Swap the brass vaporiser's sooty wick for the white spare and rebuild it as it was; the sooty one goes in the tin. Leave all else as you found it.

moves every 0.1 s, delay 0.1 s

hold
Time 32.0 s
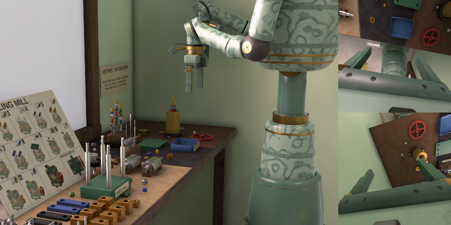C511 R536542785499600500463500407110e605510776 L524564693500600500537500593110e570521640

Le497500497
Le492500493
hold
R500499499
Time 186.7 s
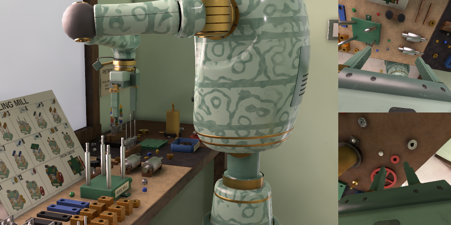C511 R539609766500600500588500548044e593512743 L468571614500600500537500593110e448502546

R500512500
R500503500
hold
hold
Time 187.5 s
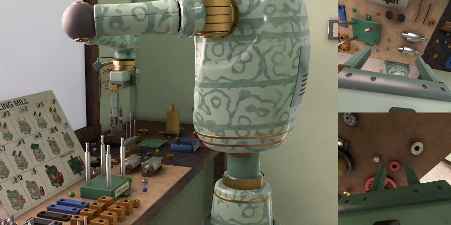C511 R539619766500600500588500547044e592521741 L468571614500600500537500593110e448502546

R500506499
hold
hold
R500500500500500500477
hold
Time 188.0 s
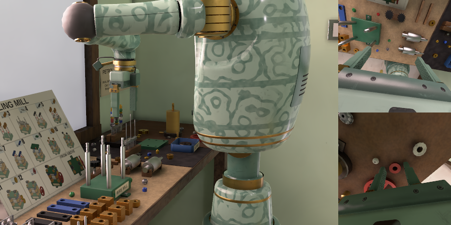C511 R539621766500600500588500547044e592524740 L468571614500600500537500593110e448502546

hold
hold
hold
hold
hold
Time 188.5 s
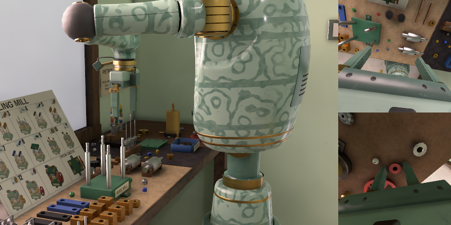C511 R539622766500600500588500547027e592524740 L468571614500600500537500593110e448502546

hold
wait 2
R501492500
R500484500
R497472500
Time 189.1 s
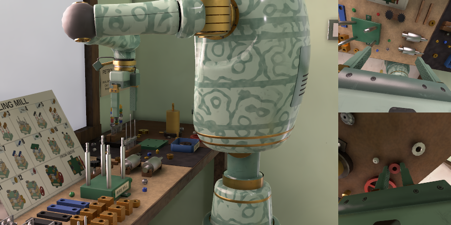C511 R539619766500600500588500547027e592523741 L468571614500600500537500593110e448502546

R493461499
R486457497
R479458496
R471462495
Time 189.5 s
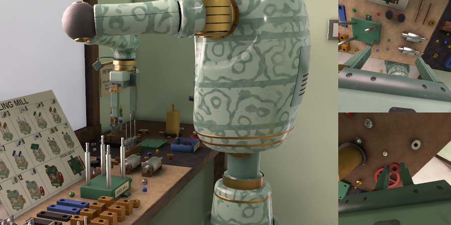C511 R535603765500600501588500547027e593511744 L468571614500600500537500593110e448502546

R464467494
R461470494
R460472494
R462474493500500501500
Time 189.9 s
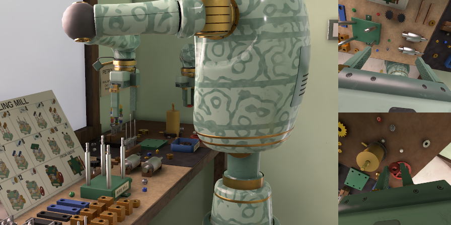C511 R519589763500600500588500547027e588515744 L468571614500600500537500593110e448502546

R466477494
R474486496
R482496497
R491504498
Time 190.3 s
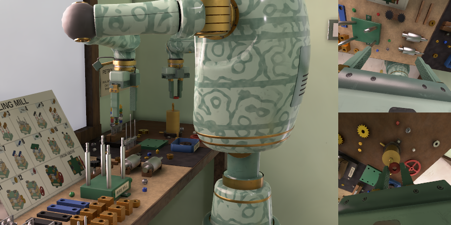C511 R506581760500600500588500547027e578522744 L468571614500600500537500593110e448502546

R497509499
R500507499
hold
R500500500
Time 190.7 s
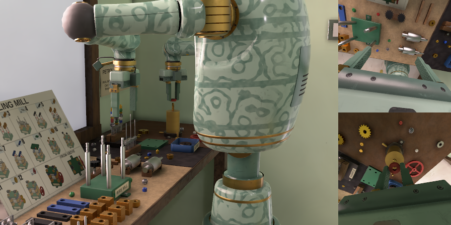C511 R504583760499600500588500547027e575525743 L468571614500600500537500593110e448502546

hold
hold
R500503500
R500506500
R501508500
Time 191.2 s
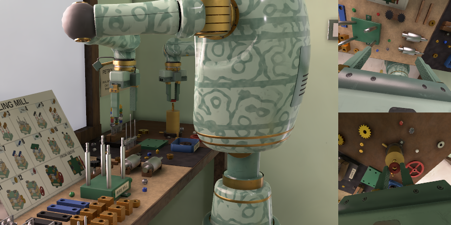C511 R504584760499600500588501547027e575525743 L468571614500600500537500593110e448502546

R501509499
R501515499
R500521500
R500517500
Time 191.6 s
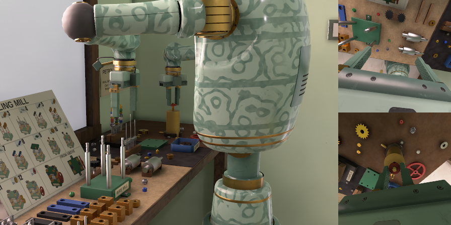C511 R504590760500600500588500547027e575528742 L468571614500600500537500593110e448502546

R501510500500500500517
R500504500
R500501500
hold
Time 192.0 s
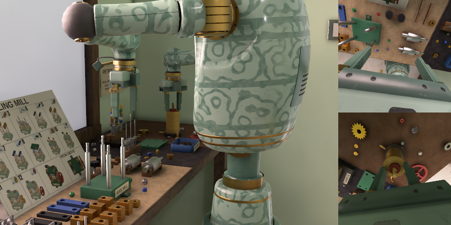C511 R504594760500600500588500547044e574530741 L468571614500600500537500593110e448502546

hold
hold
R500492500
R500483500500500500497
R500473500
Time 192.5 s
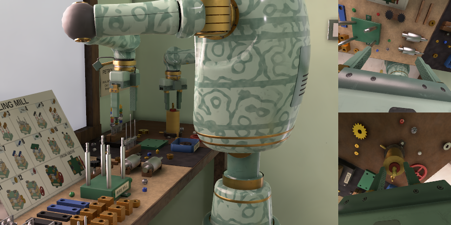C511 R504592760499600500588500547044e574530741 L468571614500600500537500593110e448502546

R502468500
R507476503
R514490506
R525504511
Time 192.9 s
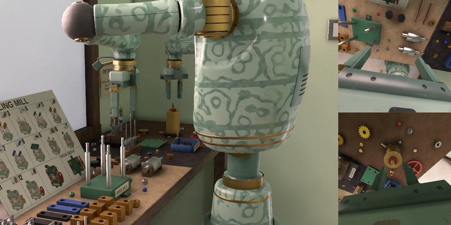C511 R506581761499600500588500547041e576524743 L468571614500600500537500593110e448502546

R534513515
R540518518
R543519520
R544520520
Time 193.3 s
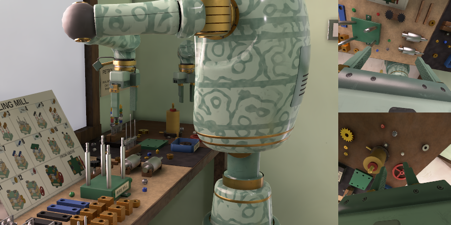C511 R521588768500600500588501547041e586516744 L468571614500600500537500593110e448502546

R544521520
R543523519
R540527518
R531533514
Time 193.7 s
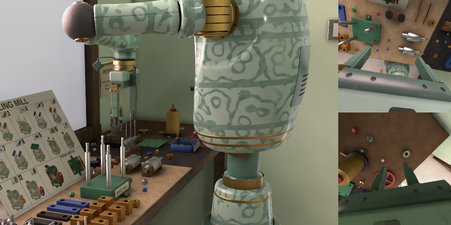C511 R540598777500600500588500547041e593506744 L468571614500600500537500593110e448502546

R521537509
R511531504
R503521500
R500510499
